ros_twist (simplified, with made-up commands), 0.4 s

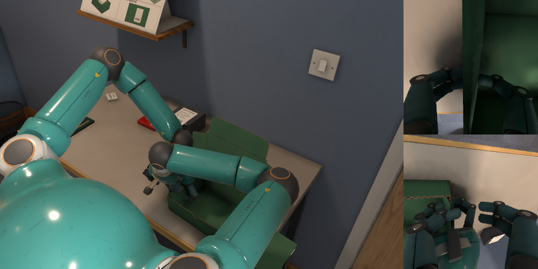R 404 152 88, 31 32 -90, -19 94 27, 28, tips 0 -25 131, 12 20 131, -12 20 130. L 448 117 14, 0 0 -100, -2 -100 0, 17, tips 0 19 130, 12 -14 130, -12 -14 131. Base. Camera -128 -407 871, 63 49 -61, 63 -78 2

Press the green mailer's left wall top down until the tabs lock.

right_twist: {linear: {x: 0.000, y: 0.000, z: 0.000}, angular: {x: 0.00, y: 0.00, z: 0.00}}
right_gripper: {position: 0.025}
right_thumb: {thumb_x: 0.000, thumb_y: 0.000, thumb_z: 0.000}
right_index: {index_x: 0.000, index_y: 0.000, index_z: 0.000}
right_middle: {middle_x: 0.000, middle_y: 0.000, middle_z: 0.000}
left_twist: {linear: {x: 0.000, y: 0.000, z: 0.000}, angular: {x: 0.00, y: 0.00, z: 0.00}}
left_gripper: {position: 0.000}
left_thumb: {thumb_x: 0.000, thumb_y: -0.025, thumb_z: -0.013}
left_index: {index_x: 0.000, index_y: 0.022, index_z: -0.009}
left_middle: {middle_x: 0.000, middle_y: 0.025, middle_z: -0.010}
cmd_vel: {linear: {x: 0.000, y: 0.000}, angular: {z: 0.000}}
